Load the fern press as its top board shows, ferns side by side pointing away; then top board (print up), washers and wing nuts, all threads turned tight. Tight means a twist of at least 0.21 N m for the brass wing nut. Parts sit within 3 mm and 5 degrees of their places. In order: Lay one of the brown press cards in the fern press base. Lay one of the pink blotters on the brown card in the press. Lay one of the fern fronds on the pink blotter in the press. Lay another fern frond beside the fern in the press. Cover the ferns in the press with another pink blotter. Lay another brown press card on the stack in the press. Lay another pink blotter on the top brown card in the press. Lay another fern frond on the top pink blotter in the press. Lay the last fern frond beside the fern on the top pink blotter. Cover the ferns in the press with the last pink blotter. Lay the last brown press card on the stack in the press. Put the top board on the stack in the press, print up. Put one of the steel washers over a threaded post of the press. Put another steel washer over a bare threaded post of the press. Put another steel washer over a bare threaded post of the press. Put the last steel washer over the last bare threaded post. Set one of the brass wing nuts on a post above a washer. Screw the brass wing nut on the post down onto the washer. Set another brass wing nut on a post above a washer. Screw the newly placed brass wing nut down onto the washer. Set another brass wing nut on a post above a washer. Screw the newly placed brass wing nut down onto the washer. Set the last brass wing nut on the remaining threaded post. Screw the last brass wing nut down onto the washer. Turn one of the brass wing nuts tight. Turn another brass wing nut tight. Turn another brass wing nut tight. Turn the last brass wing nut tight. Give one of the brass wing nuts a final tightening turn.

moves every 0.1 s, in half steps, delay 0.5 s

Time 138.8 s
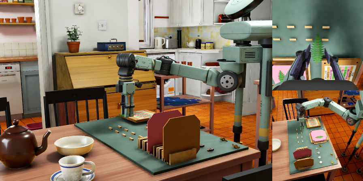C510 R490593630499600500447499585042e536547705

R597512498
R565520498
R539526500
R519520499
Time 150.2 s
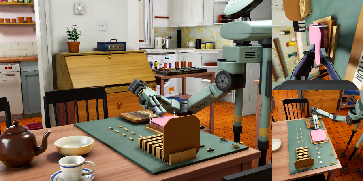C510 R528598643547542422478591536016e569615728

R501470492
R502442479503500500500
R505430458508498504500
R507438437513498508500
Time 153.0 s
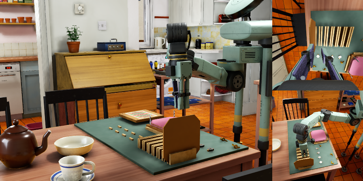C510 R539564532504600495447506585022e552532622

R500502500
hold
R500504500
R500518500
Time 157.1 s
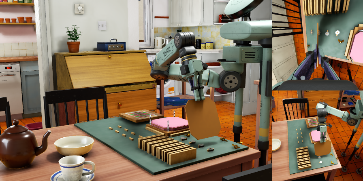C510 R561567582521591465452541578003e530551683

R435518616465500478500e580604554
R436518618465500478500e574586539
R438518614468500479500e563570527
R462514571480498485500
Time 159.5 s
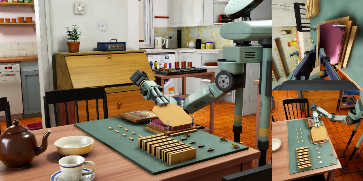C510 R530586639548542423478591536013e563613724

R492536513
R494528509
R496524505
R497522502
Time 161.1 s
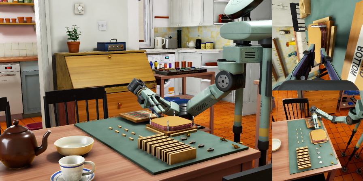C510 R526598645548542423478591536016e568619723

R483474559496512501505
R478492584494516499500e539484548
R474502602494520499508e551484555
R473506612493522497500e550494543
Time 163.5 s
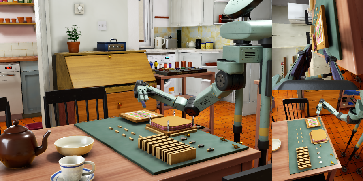C510 R509599710510519402498598519036e584612741

R501504494
hold
hold
R501500492
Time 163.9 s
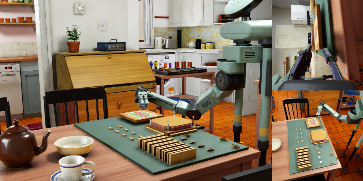C510 R510605709509515401499599515036e586617738

R501500484
R502502482
R503502483
R501500484
R500500486
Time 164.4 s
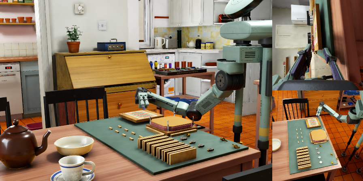C510 R510605708509515401499599515036e587618737

R498500487
R498500490
hold
hold
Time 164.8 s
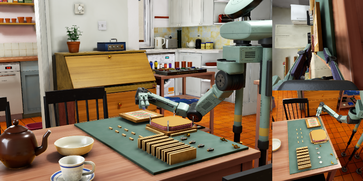C510 R510605704509515401499599515036e588620736

hold
R500496500500500500493
R500492500500500500486
R500488500
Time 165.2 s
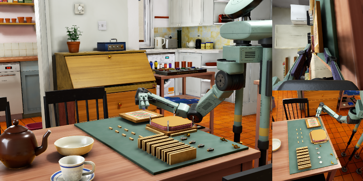C510 R510605702509515401499599515036e588621735

R499488498
hold
hold
hold
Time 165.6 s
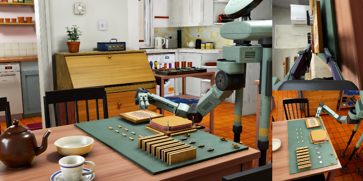C510 R510605702509515402499599515033e588621735

R500500500500500500478
hold
hold
hold
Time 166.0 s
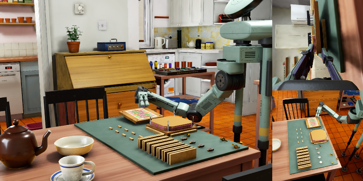C510 R510603701509515402499599515022e587620736

hold
hold
hold
hold
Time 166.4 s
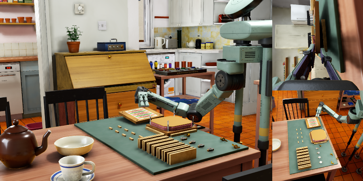C510 R510603701509515402499599515013e587620736

R501496502496500501500
R501490502490500500500
R500484500484500499500
R500482500482500498500e502506496
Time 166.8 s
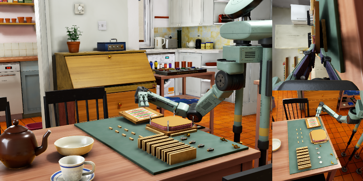C510 R510603701509515402499599515013e587620736

R500484500482500498500
R501482502483500500500
R500486500486500500500
R500492500490500500500
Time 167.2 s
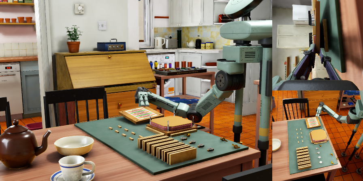C510 R510602701509511401499599511013e587620735

hold
hold
R511486485
R523474469496500501500
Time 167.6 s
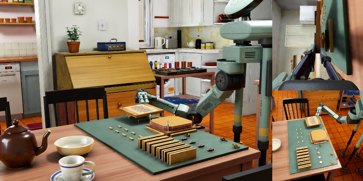C510 R510599702509500400500600500013e587622735

R530470462
R530472462496500501500
R530474459
R534480454496500501500
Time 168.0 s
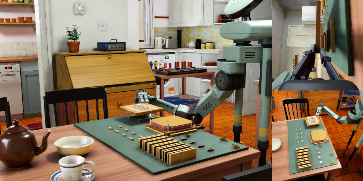C510 R510598701509498400501600498013e587622734

R538488449
R541496447496502501500e533536470
R543500443
R545500442
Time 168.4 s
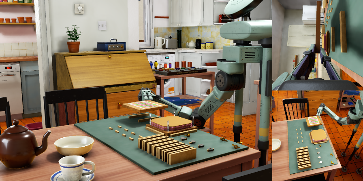C510 R516593694508497400501600497013e591626732

R545500442
R543500443
R543502443497500500500
R543502443
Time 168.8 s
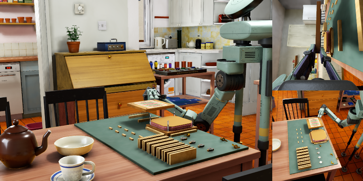C510 R524591683507497400500600497013e597633726

R545502442498500501500
R545500442498500501500
R543500443
R540500445497500500500
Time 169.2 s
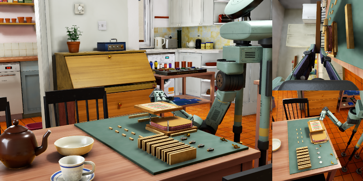C510 R533591671507496400500600496013e603640717

R525500466
R510498486
hold
hold
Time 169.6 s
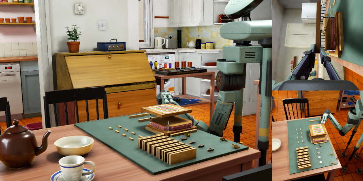C510 R542591659506497400500600497013e607647704

hold
hold
hold
hold
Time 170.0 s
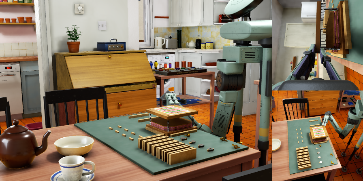C510 R546591653506497400501600497013e610651694

hold
R501500502497500502500
R501504502
R501506502
R500508500
R500508500
R502510499
R502510499
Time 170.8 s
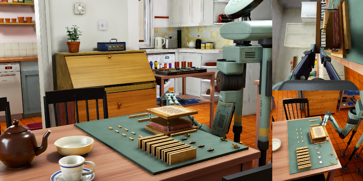C510 R546592653506497400500600497013e610651694

R500510500
R500510500
R500510500500500500500
R500510500503500500500
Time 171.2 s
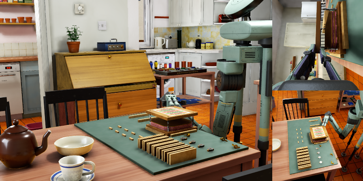C510 R546593654506496400500600496013e610651691

R500510500503500500500
R500508500501500502500
hold
hold
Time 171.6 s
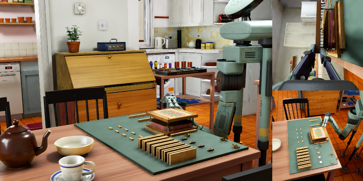C510 R546596654506496400500600496013e610652688

hold
R500498500503500500500
R500498500507500500510e501494526
R500498500508500501500e502494528
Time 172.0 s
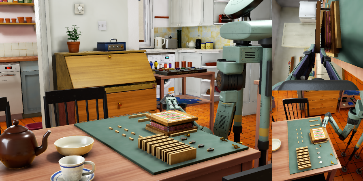C510 R546598653506499400500600499013e611652688

R500498500506502501506
R502498499506500501500
R502496499507500500505
hold
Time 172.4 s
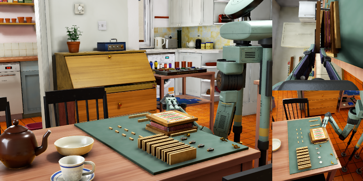C510 R546598653506501400500600501013e610652689

hold
hold
R498500501500500500506
hold
